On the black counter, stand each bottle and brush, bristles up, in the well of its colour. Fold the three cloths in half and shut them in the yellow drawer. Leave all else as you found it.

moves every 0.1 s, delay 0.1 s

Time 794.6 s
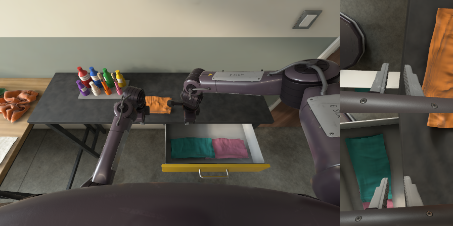C557 R523665347500600506501494600026e578559309 L467665347500600506501494600026e448619256 E500557

B501528500
B500516500
hold
hold
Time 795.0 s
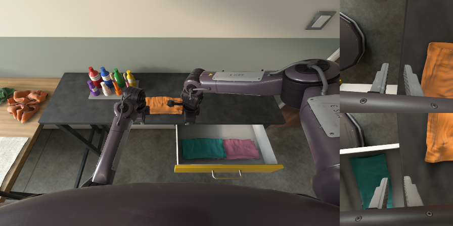C557 R524665347500600506501494600026e580558309 L468665347500600506501494600026e450619255 E500557

hold
hold
hold
hold
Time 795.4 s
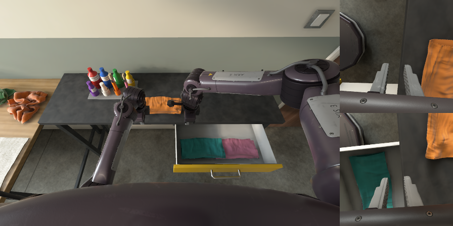C557 R522665347500600506501494600026e577559309 L466665347500600506501494600026e447619256 E500557

hold
hold
hold
R496501507 L497501508
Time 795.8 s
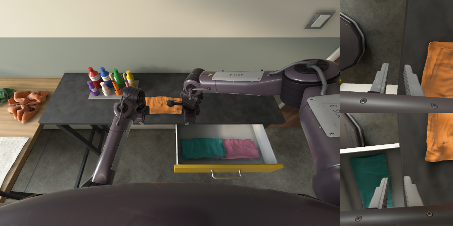C557 R523665347500600506501494600026e578559309 L466665347500600506501494600026e448619256 E500557

R489503516 L492503518
R483505527 L487505529
R480507533 L484507534
R482509529 L486509530
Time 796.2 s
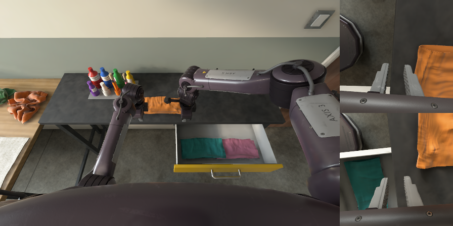C557 R519667354500600506501494600026e570560311 L463667355500600506501494600026e447617263 E500557

R487511519501499500500 L491510520501499500500
R494510509 L496510509
R499509502 L499509502
R501509500 L501509500
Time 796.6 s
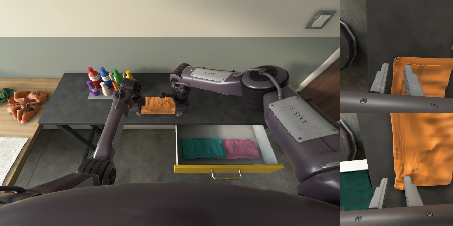C557 R513671363500600506500494600026e557565310 L459671364500600506500494600026e447614271 E500557

R501509500 L501509500
R501508500 L500508500
R501505499 L500505500
R501502499 L500502499
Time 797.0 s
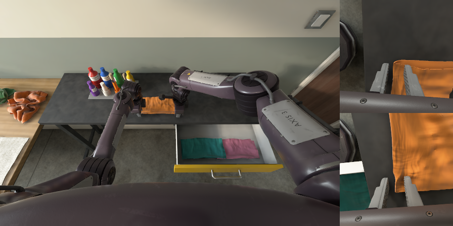C557 R513675364500600506500494600026e553568310 L459675365500600506500494600026e446613272 E500557

hold
hold
hold
R501501499500500500496 L500501500499500500496
